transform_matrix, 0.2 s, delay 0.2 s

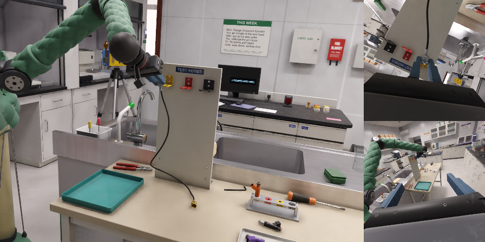R 511 -99 529, 28 96 -7, 96 -27 3, 110. L 621 784 424, -54 66 -53, -65 -72 -24, 19. Camera 1641 528 559, -92 32 -25, 31 95 7
right matrix: -0.012 0.961 0.276 0.511 0.079 -0.274 0.958 -0.099 0.997 0.033 -0.073 0.529; gripper: 0.110
left matrix: 0.538 -0.651 -0.535 0.621 -0.219 -0.721 0.657 0.784 -0.814 -0.236 -0.531 0.424; gripper: 0.019

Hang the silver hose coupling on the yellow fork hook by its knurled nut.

right matrix: -0.013 0.961 0.276 0.511 0.077 -0.275 0.958 -0.099 0.997 0.034 -0.071 0.529
left matrix: 0.336 -0.752 -0.567 0.621 -0.345 -0.658 0.669 0.781 -0.876 -0.029 -0.481 0.459; gripper: 0.000
